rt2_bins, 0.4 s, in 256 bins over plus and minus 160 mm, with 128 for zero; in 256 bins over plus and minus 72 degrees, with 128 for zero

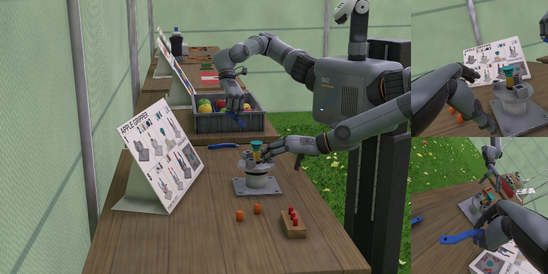R 397 -258 1045, 10 -1 -99, 24 97 1, 1, tips 16 35 123, 25 59 125, 6 45 64, -14 43 57. L 472 85 985, 15 -61 -78, -80 39 -46, 96, tips 17 13 122, 29 -106 123, 6 -107 125, -18 -107 121. Base. Camera 1458 1175 1510, -52 -80 -29, -83 55 -2

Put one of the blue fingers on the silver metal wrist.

0 130 147 137 128 119 136 254 128 122 130 128 134 130 128 128 128 128 128 128 128 128 128 128 128 128 0 128 128 128 128 128 128 128 128 128 128 128 128 128 128 128
